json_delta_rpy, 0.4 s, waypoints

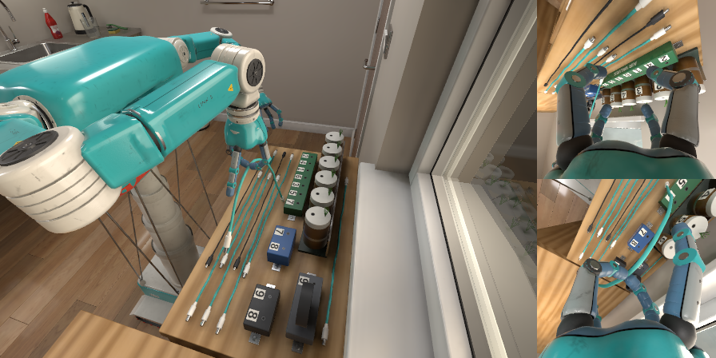R 446 -118 311, -1 5 -100, 99 -14 -1, 1, tips 0 -7 112, 76 0 122, 0 7 112, -85 0 118. L 360 307 157, 47 -37 -80, 5 92 -39, 72, tips 0 43 123, 42 0 123, 0 -42 123, -42 0 123. Base. Camera 628 -539 672, -24 72 -66, 96 29 -4

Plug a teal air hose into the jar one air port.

{"right": {"position": {"x": -24.8, "y": 136.1, "z": 77.7}, "rotation": {"roll": 7.0, "pitch": -0.8, "yaw": -4.3}, "grip": 0.00, "thumb": {"thumb_x": 0.0, "thumb_y": 7.2, "thumb_z": -5.5}, "index": {"index_x": -0.2, "index_y": 0.0, "index_z": 0.1}, "middle": {"middle_x": 0.0, "middle_y": -12.1, "middle_z": -9.5}, "ring": {"ring_x": -0.1, "ring_y": 0.0, "ring_z": 0.0}}, "left": {"position": {"x": -0.2, "y": -0.1, "z": 0.1}, "grip": 0.56, "thumb": {"thumb_x": 0.0, "thumb_y": -0.1, "thumb_z": 0.0}, "index": {"index_x": 0.4, "index_y": 0.0, "index_z": 0.0}, "middle": {"middle_x": 0.0, "middle_y": -0.4, "middle_z": 0.0}, "ring": {"ring_x": -0.4, "ring_y": 0.0, "ring_z": 0.0}}, "base": {"forward": 0.1, "left": 0.0, "turn_left": 0.0}}
